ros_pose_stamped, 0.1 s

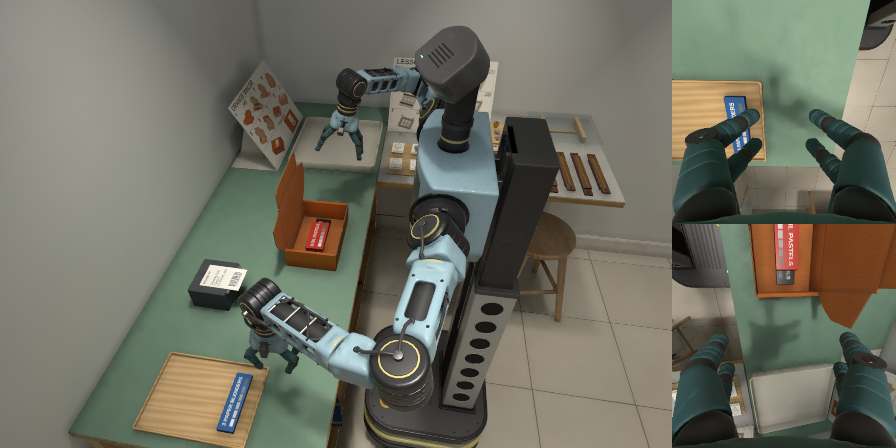R 362 -293 252, 18 0 -98, 98 0 18, 112, tips 19 -66 131, 19 66 131, -19 66 131, -19 -66 131. L 393 376 127, 0 -1 -100, -100 -1 0, 51, tips 19 34 131, 19 -33 131, -19 -33 131, -19 33 131. Base. Camera 139 855 1027, 15 -71 -68, -98 -18 -3
right_pose: {position: {x: 0.3617, y: -0.2932, z: 0.2518}, orientation: {x: 0.705, y: 0.704, z: 0.063, w: 0.062}}
right_gripper: {position: 0.1117}
right_thumb: {thumb_x: 0.0186, thumb_y: -0.0658, thumb_z: 0.1310}
right_index: {index_x: 0.0186, index_y: 0.0664, index_z: 0.1313}
right_middle: {middle_x: -0.0186, middle_y: 0.0658, middle_z: 0.1310}
right_ring: {ring_x: -0.0186, ring_y: -0.0660, ring_z: 0.1311}
left_pose: {position: {x: 0.3926, y: 0.3765, z: 0.1269}, orientation: {x: 0.709, y: -0.705, z: 0.003, w: 0.004}}
left_gripper: {position: 0.0506}
left_thumb: {thumb_x: 0.0186, thumb_y: 0.0337, thumb_z: 0.1309}
left_index: {index_x: 0.0186, index_y: -0.0331, index_z: 0.1308}
left_middle: {middle_x: -0.0186, middle_y: -0.0331, middle_z: 0.1310}
left_ring: {ring_x: -0.0186, ring_y: 0.0333, ring_z: 0.1310}
base: {forward: 0.0000, left: 0.0000, turn_left: 0.000}

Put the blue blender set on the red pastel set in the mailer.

right_pose: {position: {x: 0.3622, y: -0.2931, z: 0.2516}, orientation: {x: 0.705, y: 0.704, z: 0.063, w: 0.062}}
right_thumb: {thumb_x: 0.0186, thumb_y: -0.0654, thumb_z: 0.1314}
right_index: {index_x: 0.0186, index_y: 0.0656, index_z: 0.1308}
right_middle: {middle_x: -0.0186, middle_y: 0.0662, middle_z: 0.1305}
right_ring: {ring_x: -0.0186, ring_y: -0.0663, ring_z: 0.1306}
left_pose: {position: {x: 0.4548, y: 0.4250, z: 0.1125}, orientation: {x: 0.711, y: -0.703, z: 0.002, w: -0.001}}
left_gripper: {position: 0.0510}
left_thumb: {thumb_x: 0.0186, thumb_y: 0.0337, thumb_z: 0.1314}
left_index: {index_x: 0.0186, index_y: -0.0335, index_z: 0.1308}
left_middle: {middle_x: -0.0186, middle_y: -0.0335, middle_z: 0.1310}
left_ring: {ring_x: -0.0186, ring_y: 0.0336, ring_z: 0.1310}
base: {forward: 0.0000, left: 0.0001, turn_left: 0.000}
